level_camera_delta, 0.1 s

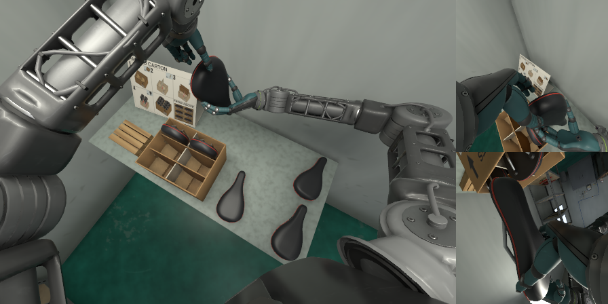R -43 441 403, -78 -45 43, -59 31 -75, 96, tips 16 -13 123, 22 106 123, 4 111 123, -12 108 121. L -77 323 387, 32 94 7, 73 -20 -65, 59, tips 15 -9 125, 24 -84 126, 6 -82 126, -10 -40 66. Base. Head -30 68. Camera 895, 0 93 38, 100 0 0

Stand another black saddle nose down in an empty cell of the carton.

R500499500500500500495t496540503i497479504m501487501r502485503 L508521503500500500493t500496500i500504500m500505500r500500500 B500500500 E499500
